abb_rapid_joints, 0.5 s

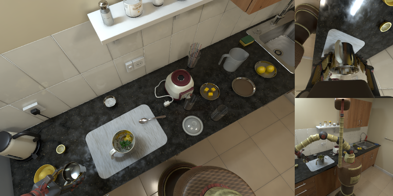R joints -76 46 13 64 -30 78 -46, 321 616 227, 39 -41 -82, 72 69 0, 79. Torso joints 404. Base. Camera 226 237 1062, 42 -5 -90, -23 -97 -5
MoveAbsJ [-76.1,46.5,13.4,63.9,-29.6,78.0,-45.7], vmax, fine, tool0;
g_MoveTo 78.8;
Set_torso [404.3];
Set_base [0.0,0.0,0.0];

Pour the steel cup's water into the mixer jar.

MoveAbsJ [-71.5,34.1,19.3,78.6,-31.8,70.3,-43.0], vmax, fine, tool0;
g_MoveTo 69.6;
Set_base [0.2,0.1,0.0];
